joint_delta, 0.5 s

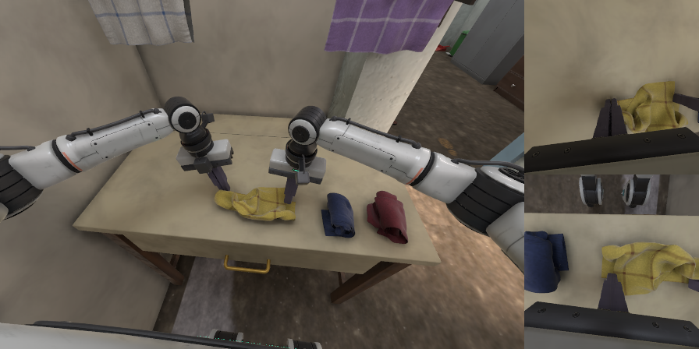R joints 71 16 -79 83 72 -90 73, 487 -37 799, 1 5 -100, 15 99 5, 0. L joints 68 40 -74 92 80 -83 55, 497 156 808, 2 -20 -98, 9 -97 20, 2. Torso joints 320. Base. Head 6 49. Camera 148 8 1286, 66 7 -75, 10 -100 0

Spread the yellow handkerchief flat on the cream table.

R480524529473528588422503 L499500500500500501499499 B500500500
